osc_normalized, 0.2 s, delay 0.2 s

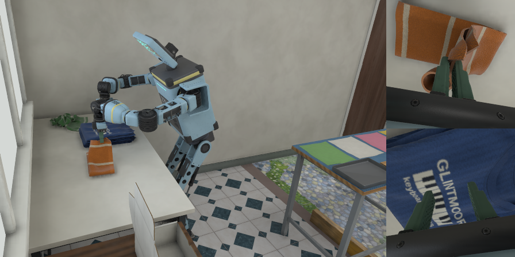R 453 -264 943, 0 0 -100, -100 1 0, 50. L 555 142 959, 0 0 -100, 4 100 0, 6. Base. Camera 806 1793 1769, -41 -82 -40, -90 43 6

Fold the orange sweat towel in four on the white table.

[0.000, 0.000, 0.000, 0.000, 0.000, 0.000, 0.08, 0.000, -0.054, 0.022, 0.000, 0.000, 0.000, 0.91, 0.000, 0.000, 0.000]
